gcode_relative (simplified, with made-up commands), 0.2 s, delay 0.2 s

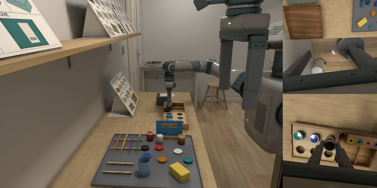R 442 -537 112, 0 1 -100, -10 -100 -1, 39. L 395 394 477, 0 0 -100, 0 -100 0, 128. Base. Camera 594 861 627, 3 -95 -30, -100 -2 -4

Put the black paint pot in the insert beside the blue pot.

T1 G91 G1 X0.0 Y0.0 Z0.0 A0.0 B0.0 C0.0 S28.8
